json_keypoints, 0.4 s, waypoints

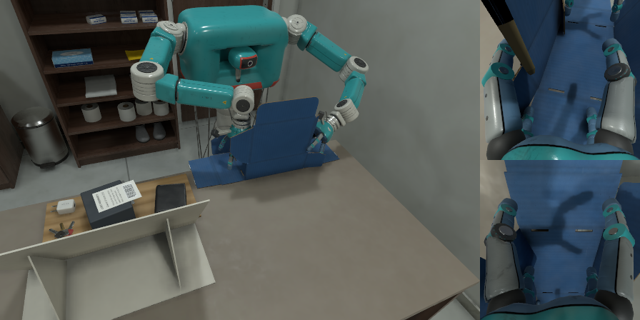R 475 -151 878, 0 0 -100, -67 74 0, 126, tips 0 -73 123, 73 0 123, 0 72 123, -70 0 124. L 516 83 877, 13 -85 -50, -64 -46 62, 126, tips 0 73 123, 73 0 123, 0 -71 123, -72 0 123. Base. Camera 1186 -491 1531, -68 33 -65, 39 92 6
{"right": {"points": [475.4, -151.2, 998.0, 524.2, -205.3, 877.9, 426.4, -96.7, 878.1], "thumb": [0.0, -72.9, 123.3], "index": [72.8, 0.0, 123.5], "middle": [0.0, 72.4, 123.3], "ring": [-70.4, 0.0, 124.2]}, "left": {"points": [501.3, 185.3, 937.8, 469.5, 49.4, 922.2, 563.3, 116.3, 832.3], "thumb": [0.0, 72.6, 123.2], "index": [73.0, 0.0, 122.8], "middle": [0.0, -70.8, 123.3], "ring": [-72.1, 0.0, 122.9]}, "base": [0.0, 0.0, 0.000]}

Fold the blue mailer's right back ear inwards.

{"right": {"points": [462.5, -196.4, 999.2, 511.4, -250.4, 879.1, 413.7, -141.8, 879.3], "thumb": [0.0, -72.2, 123.7], "index": [72.7, 0.0, 123.6], "middle": [0.0, 72.2, 123.0], "ring": [-73.7, 0.0, 122.4]}, "left": {"points": [501.9, 185.9, 921.9, 469.3, 50.0, 907.7, 563.2, 115.5, 816.9], "thumb": [0.0, 72.7, 123.1], "index": [70.4, 0.0, 123.6], "middle": [0.0, -93.3, 111.0], "ring": [-78.4, 0.0, 120.3]}}
